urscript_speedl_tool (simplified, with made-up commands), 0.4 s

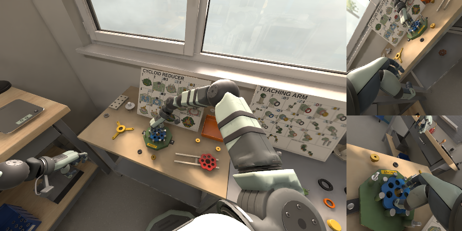R -88 606 423, 1 99 -11, -96 -2 -29, 19, tips 13 17 104, 13 60 105, 5 38 53, -9 36 47. L -374 527 199, 1 100 0, -37 0 -93, 18, tips 13 -18 91, 14 -61 92, 5 -36 62, -8 -34 55. Base. Head -24 47. Camera 648, 0 74 68, 100 0 0

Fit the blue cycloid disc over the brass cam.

right: speedl(in_tool([0.000, 0.000, 0.009, 0.00, 0.00, 0.00]), a=5)
right: rq_move(241)
right: set_thumb([-0.002, -0.023, 0.005])
right: set_index([-0.003, 0.020, 0.005])
right: set_middle([0.000, 0.000, 0.000])
right: set_ring([0.000, 0.000, 0.000])
left: speedl(in_tool([0.000, 0.000, 0.000, 0.00, 0.00, 0.00]), a=5)
left: rq_move(198)
left: set_thumb([0.000, 0.000, 0.000])
left: set_index([0.000, 0.000, 0.000])
left: set_middle([0.000, 0.000, 0.000])
left: set_ring([0.000, 0.000, 0.000])
set_base([0.000, 0.000, 0.000])
set_head([0.00, 0.00])
